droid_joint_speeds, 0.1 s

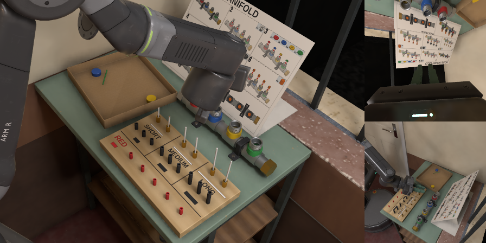R joints 30 36 83 87 34 75, 666 -213 272, 89 13 -43, -14 99 0, 15. Torso joints 471. Base. Camera -67 -443 855, 63 29 -72, 47 -88 7

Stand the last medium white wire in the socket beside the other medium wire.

[-0.04, 0.00, -0.15, -0.23, -0.04, 0.30, 0.54, 0.000, 0.000, 0.000, 0.00]
